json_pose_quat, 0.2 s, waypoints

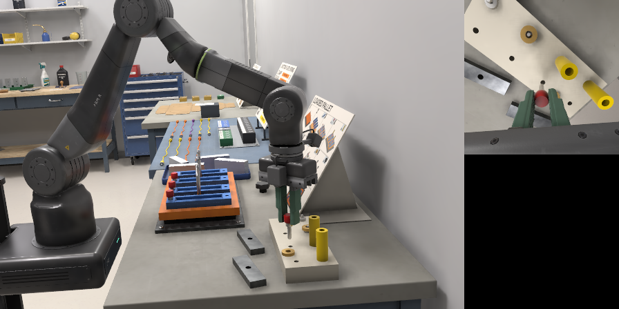R 586 -241 96, 0 0 -100, 71 -71 0, 19. Base. Camera 449 -1183 454, 3 97 -23, 100 -4 -6
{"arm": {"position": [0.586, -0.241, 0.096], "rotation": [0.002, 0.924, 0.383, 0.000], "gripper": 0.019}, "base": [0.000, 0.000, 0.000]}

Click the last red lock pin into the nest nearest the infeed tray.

{"arm": {"position": [0.576, -0.222, 0.130], "rotation": [0.001, 0.924, 0.383, -0.001], "gripper": 0.009}}
